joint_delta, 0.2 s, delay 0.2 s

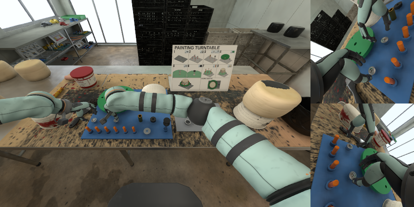R joints 86 5 -68 77 71 -76 64, 456 215 928, 0 0 -100, 67 75 0, 38, tips 13 14 104, 20 64 105, 5 64 106. L joints 72 99 -83 119 90 -34 25, 456 336 927, -1 0 -100, -88 47 0, 38, tips 12 -14 104, 20 -64 105, 5 -64 105. Torso joints 240. Base. Head 0 40. Camera 145 3 1364, 67 0 -74, 0 -100 0

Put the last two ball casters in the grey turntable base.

R498504500505500499501500t500499500i500500500 L501499501502496498506501t500500500i500500500 B500500500 E500500
